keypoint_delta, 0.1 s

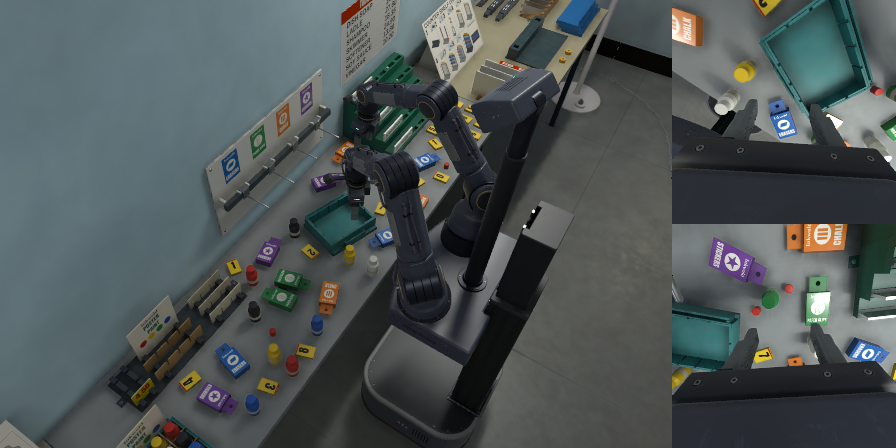R 101 1338 1471, -6 100 4, 59 1 81, 64. L 62 1344 1167, -3 100 2, -4 -2 100, 64. Base. Camera 1533, 0 77 63, 100 0 0

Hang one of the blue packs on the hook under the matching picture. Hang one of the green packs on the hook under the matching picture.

R521537524504500498505500497 L546531507494499499513499500 B500500500
